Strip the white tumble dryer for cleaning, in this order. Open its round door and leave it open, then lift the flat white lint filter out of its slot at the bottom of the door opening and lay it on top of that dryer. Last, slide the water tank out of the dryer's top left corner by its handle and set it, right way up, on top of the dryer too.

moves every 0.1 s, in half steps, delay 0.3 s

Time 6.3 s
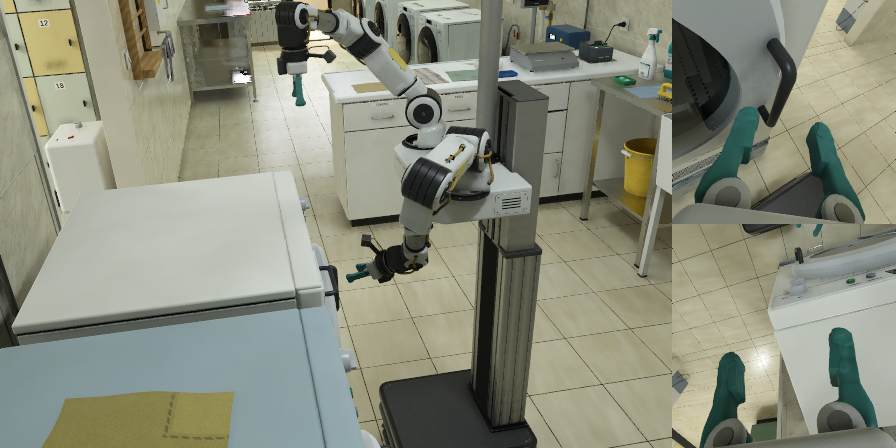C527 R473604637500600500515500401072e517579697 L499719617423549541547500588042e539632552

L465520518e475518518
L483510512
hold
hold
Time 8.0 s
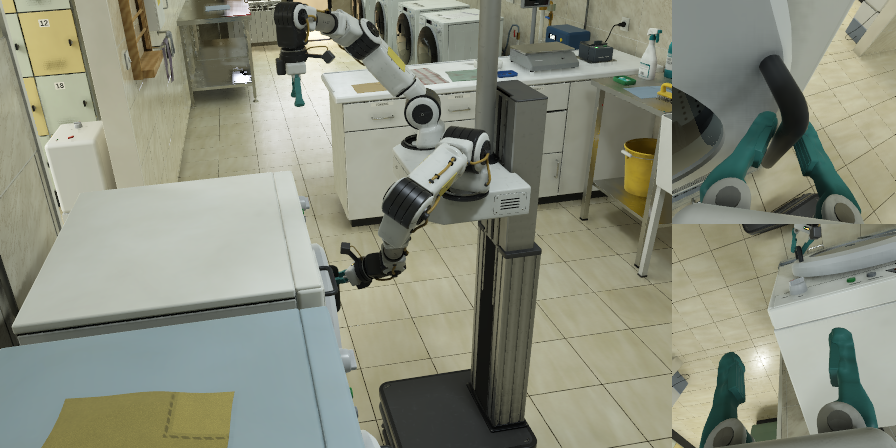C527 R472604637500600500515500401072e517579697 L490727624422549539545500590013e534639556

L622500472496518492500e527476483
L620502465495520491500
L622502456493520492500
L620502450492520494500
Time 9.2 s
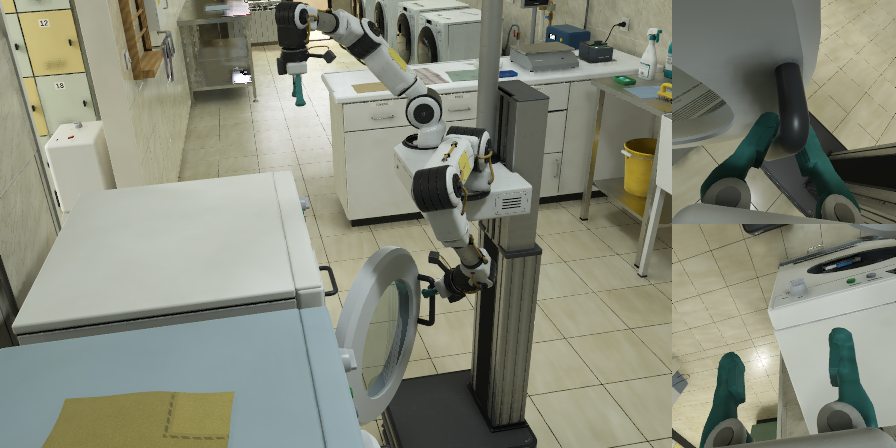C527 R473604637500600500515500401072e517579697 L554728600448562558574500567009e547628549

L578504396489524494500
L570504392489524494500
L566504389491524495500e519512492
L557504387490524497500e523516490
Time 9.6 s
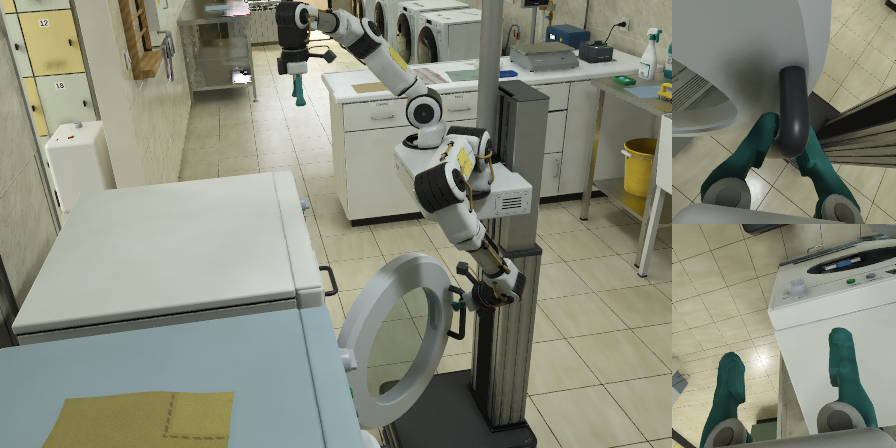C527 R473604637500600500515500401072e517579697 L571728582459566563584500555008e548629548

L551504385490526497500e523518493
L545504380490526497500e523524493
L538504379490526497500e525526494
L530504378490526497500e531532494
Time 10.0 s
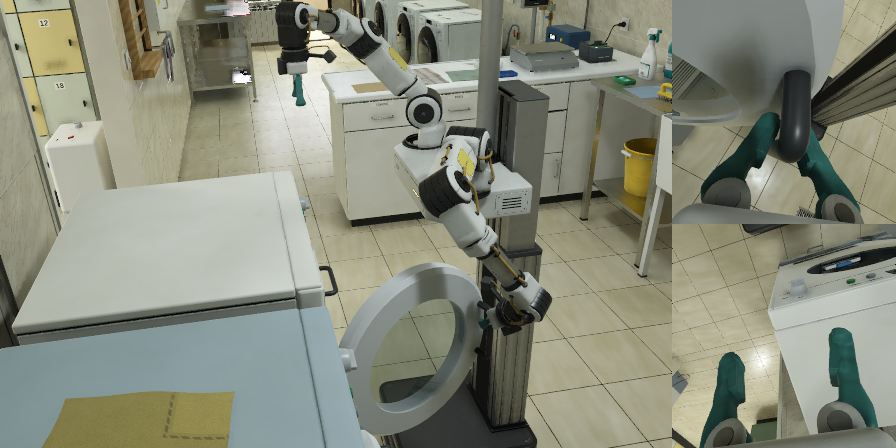C527 R473604637500600500515500401072e517579697 L583728561471570565592500540008e552632547

L522504379488526498500
L516504380488526498500
L509502389488524498500
L504502408490522500527
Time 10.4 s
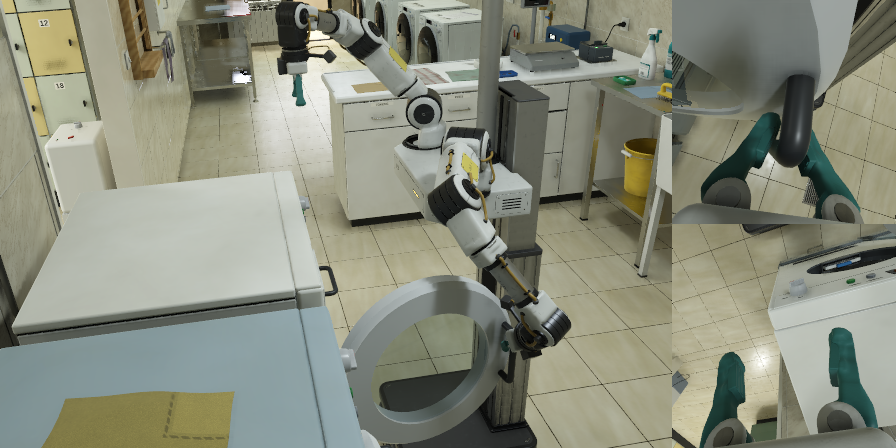C527 R473604637500600500515500401072e517579697 L590728538484574565597500523007e557637545

L502502443
hold
hold
hold
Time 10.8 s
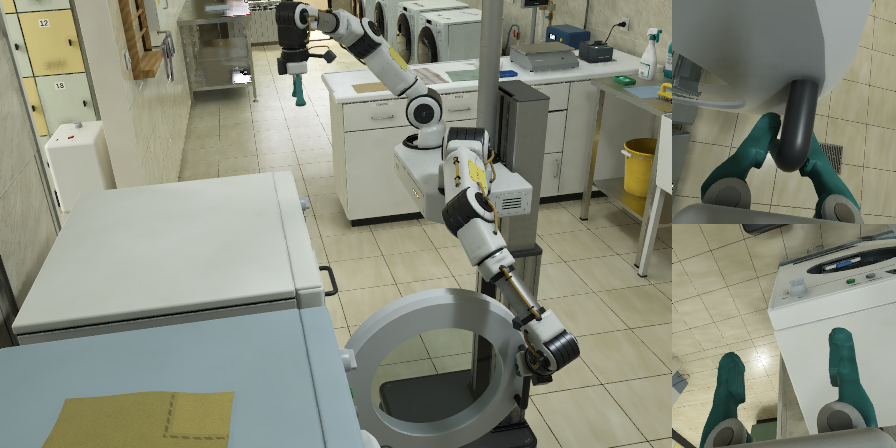C527 R473604636500600500515500401072e517579697 L592728518495578563600500508007e565645545

hold
hold
hold
hold
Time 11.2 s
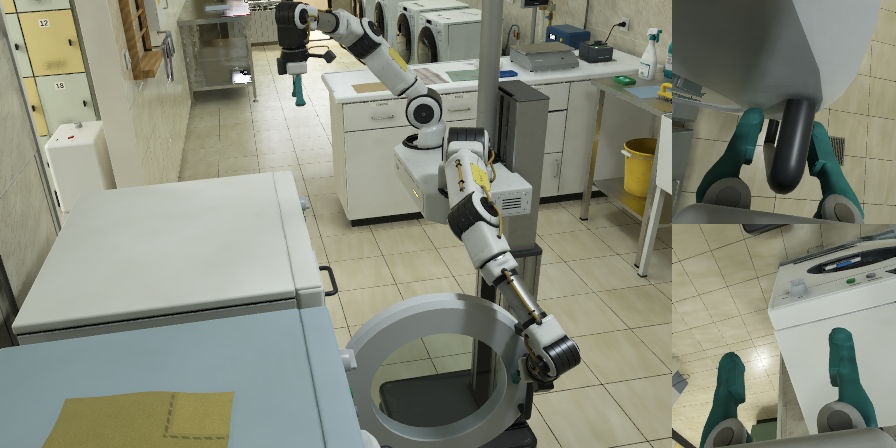C527 R473604637500600500515500401072e517579698 L592729517495578562600501507034e566645545

hold
L500496503
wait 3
L506460474
L513430449
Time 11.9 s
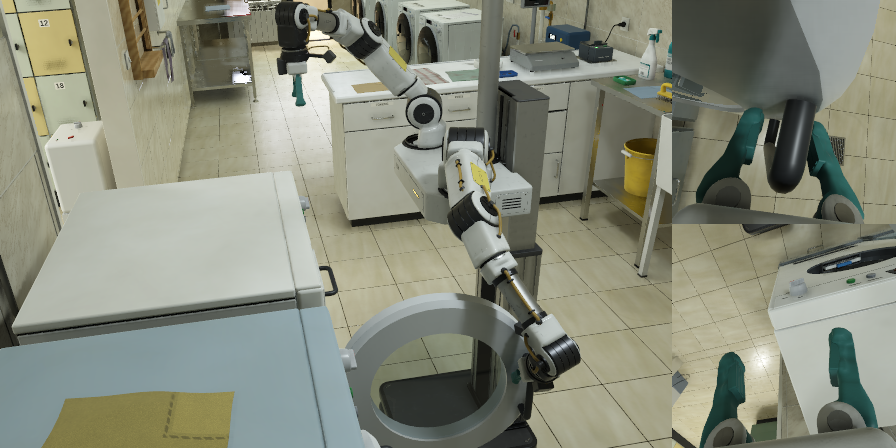C527 R473604637500600500515500401072e517579697 L591729517495578562600501507034e565645545

L536436452495496506500
L562474480490490513500
L584512513481484521500
L608534538475482521533
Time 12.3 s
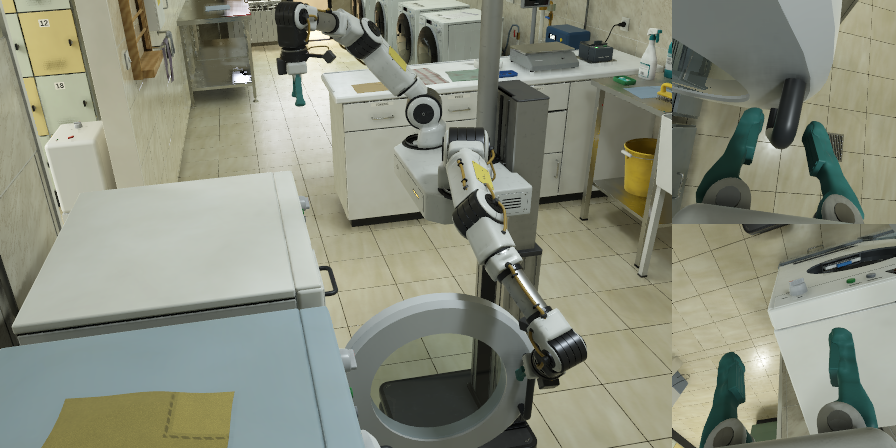C527 R473604637500600500515500401072e517579697 L594720510494579561600501508034e571644544

L507498501500502500500
L512498497
hold
L499498502501500498500
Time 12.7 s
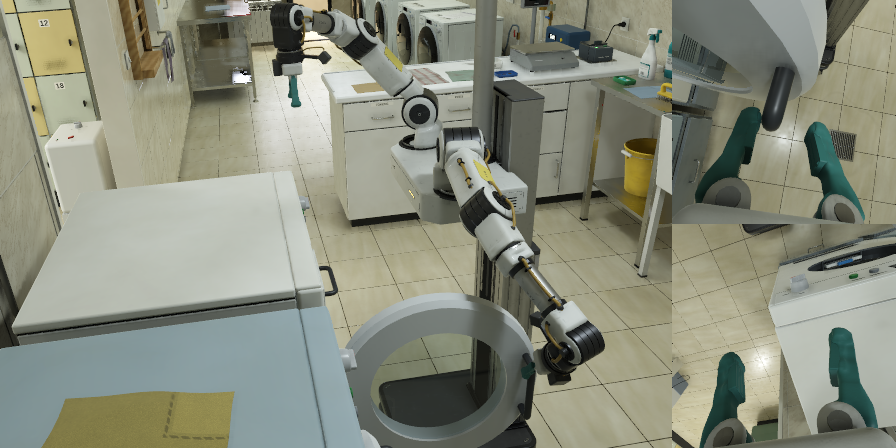C527 R471604637500600500515500401072e517578698 L595720510486581557599509512045e575643544

R484504510 L485496503500500497469
R485502509 L483496505
R496500505
hold
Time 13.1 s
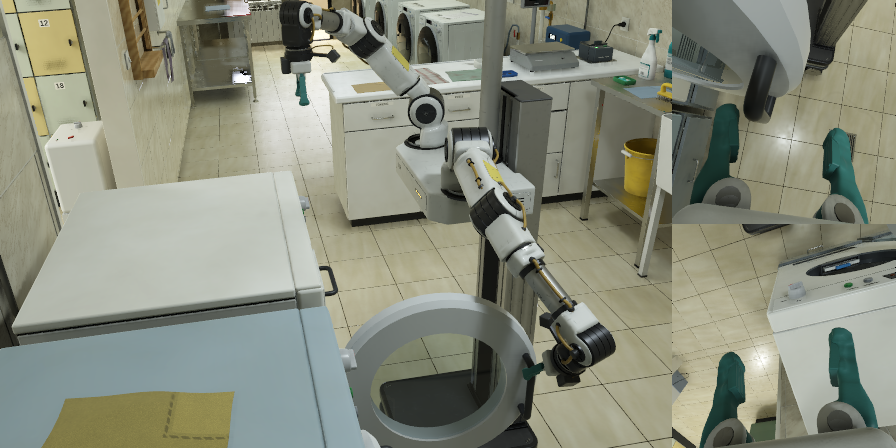C527 R474603636500600500515500401072e517579698 L597720509485580558599510512072e575643544

L509500502
hold
hold
R503498502 L505476494500502500530
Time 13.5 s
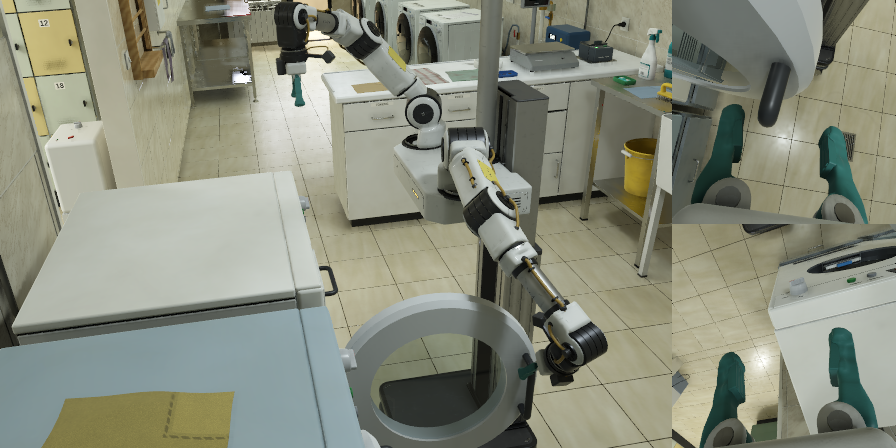C527 R473604637500600500515500401072e517579698 L595720509485580557599510512044e574643544

L503454487
L501432483
L506432492499498502500
L537464509491492508500
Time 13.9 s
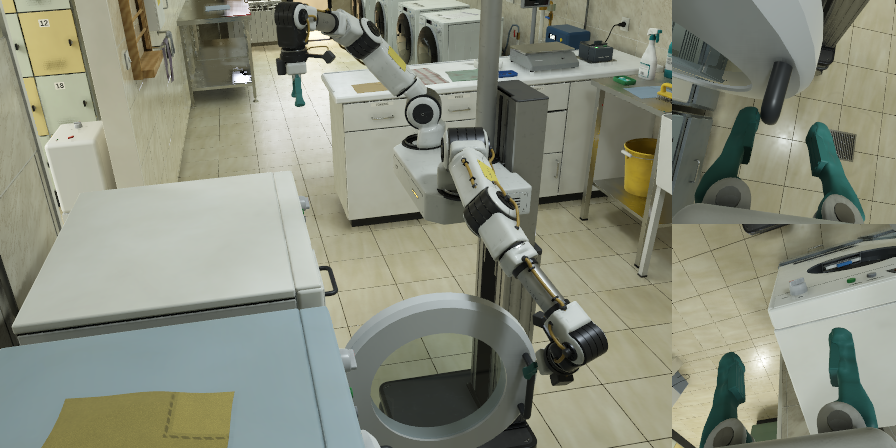C527 R473604636500600500515500401072e517579698 L596716508486580558599510511047e574641544

L573506530480488515500
R503498502 L595538548475484518500
L596546559471484520500
L586550569468486518500e544480502
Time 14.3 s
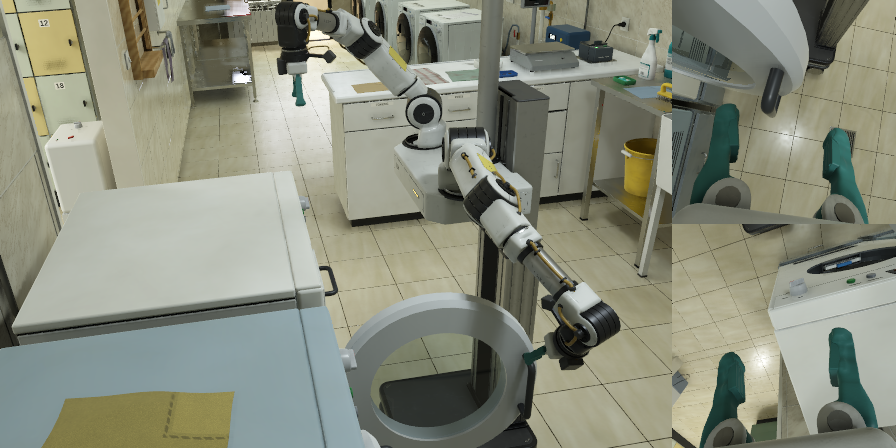C527 R473604637500600500515500401072e517579698 L601710508480583552598515515072e575635543

L573552579466488514500e545476505
L552556585464492513500
L537560591464494510500
L516562595464498507500
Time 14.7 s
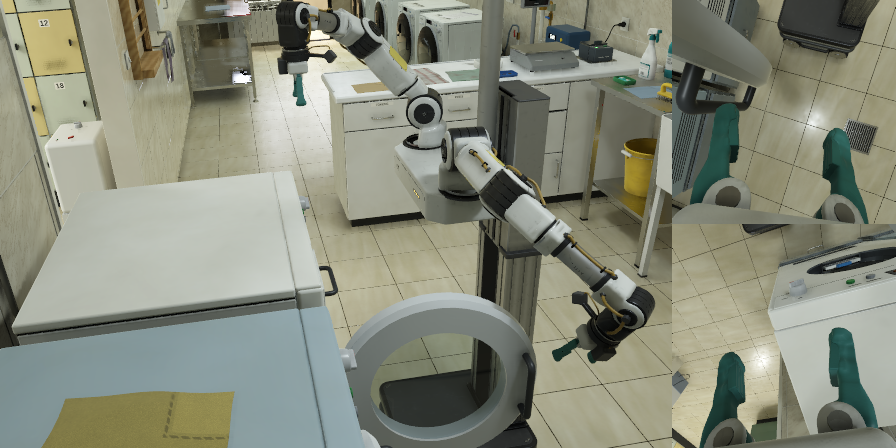C527 R474603636500600500515500401072e517579698 L618719520465588532593530519072e583631544

L494562595463502504500
L466560591465508503500
L443556585468514502500
L421550573472520500500
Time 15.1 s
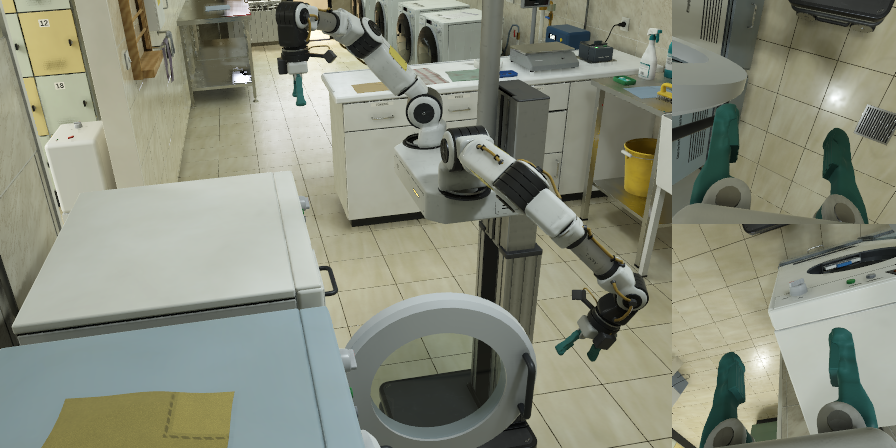C527 R474603637500600500515500401072e517579698 L622731537459591510591540513072e589628545

L406544560474526500500e502492501
L394536549476530501500e491496498
L390528538478532503500
L385520531478534503500
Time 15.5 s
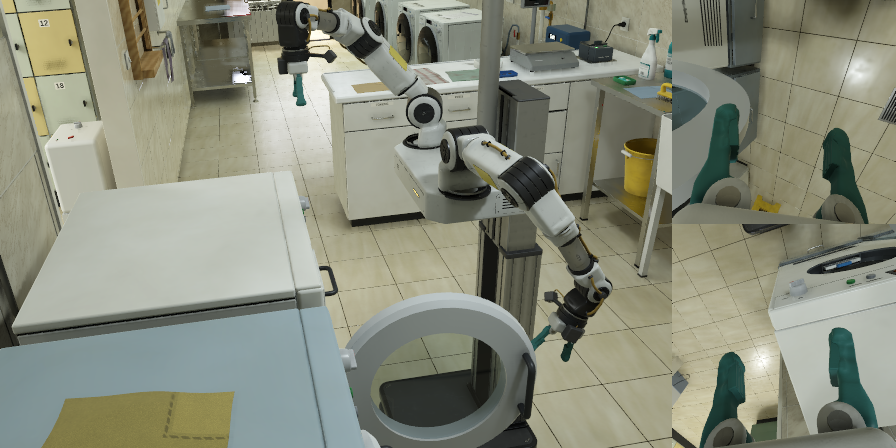C527 R474603637500600500515500401072e517579697 L609742551459591497591541495072e591627546

L382518526480536502500
L379512521481538505500
L379508516481538505500
L379504514479538507500
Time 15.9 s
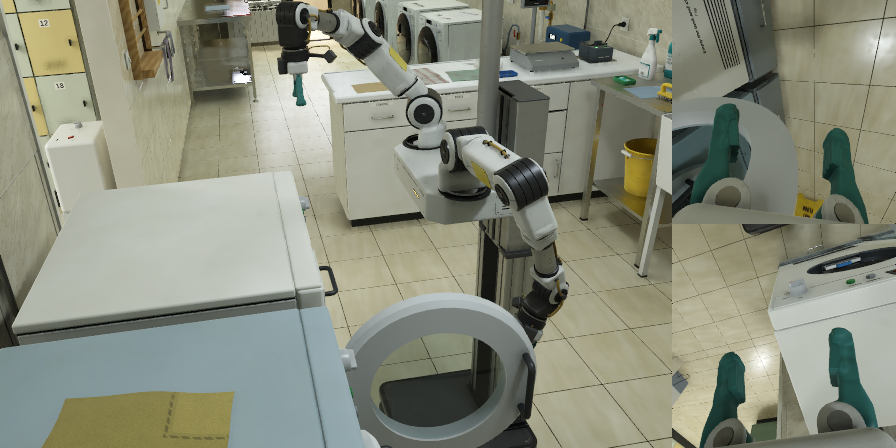C527 R474603637500600500515500401072e517579697 L587747558457590493587540470072e586627545

L378502512479538507500
L380500512481536508500
L380496512479536507500
L380494512478536508500
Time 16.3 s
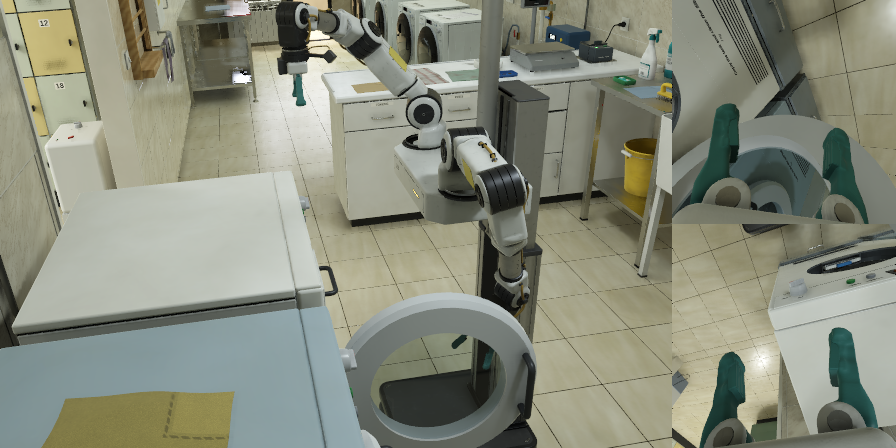C527 R473604637500600500515500401072e517579697 L564748560452587493575537445072e575629543

L379492511477536510500
L379490514477534510500
L378486515477532510500
L380484519477530510500
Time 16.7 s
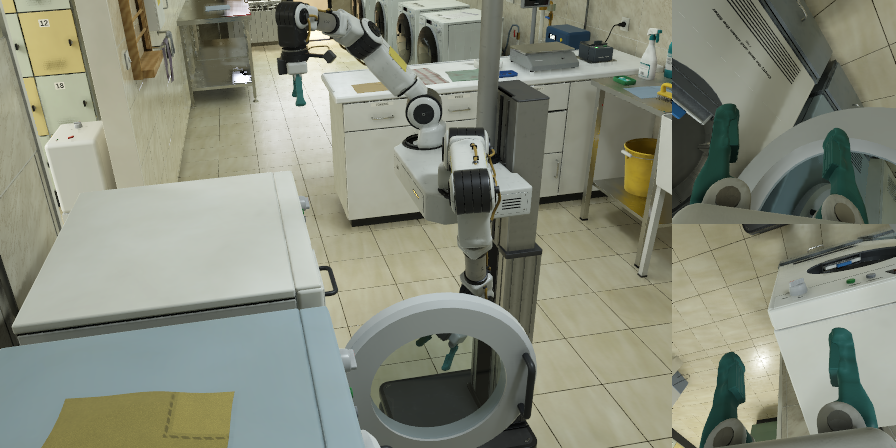C527 R473604637500600500515500401072e517579697 L541748562446584494557531424072e560629545

L379482521477528510500
L380482525478528508500e430490534
L382480526477526507500e430488539
L383478532477524507500
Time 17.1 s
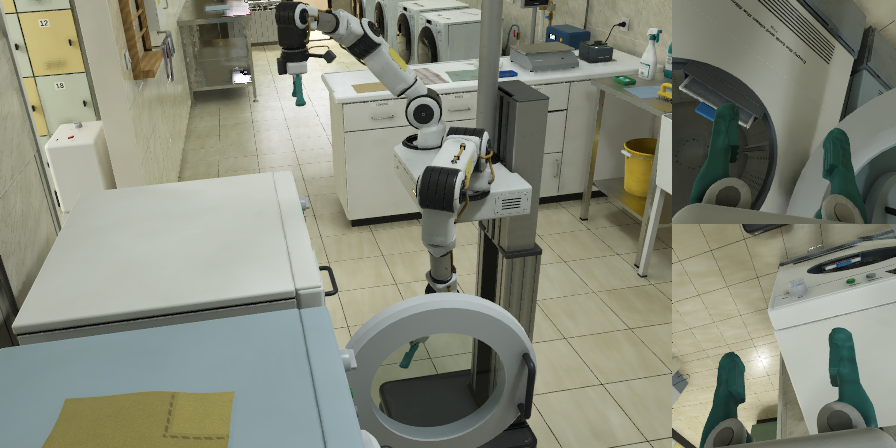C527 R473604637500600500515500401072e517579697 L518746565440580493539521410072e545628550

L384476536477522507500
L386474540478520508500
L395476542481518505500
L429482531488512503500
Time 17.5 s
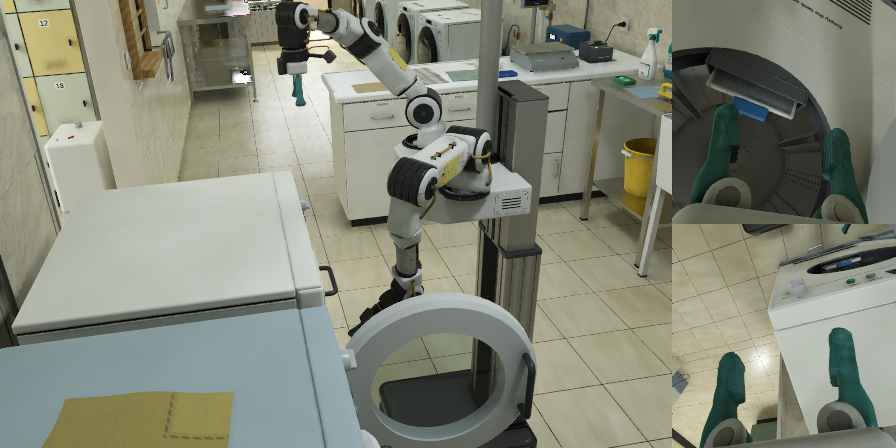C527 R473604637500600500515500401072e517579697 L495742570435576492523509403072e531626558

hold
hold
L504498501499500502500
hold
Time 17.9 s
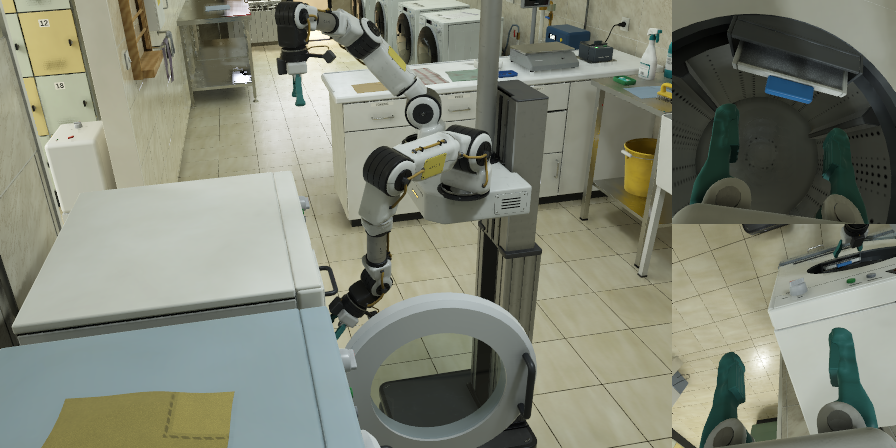C527 R473604637500600500515500401072e517579697 L480739576433574491514500401072e523624566

hold
hold
L488520493
L474542484499498502500
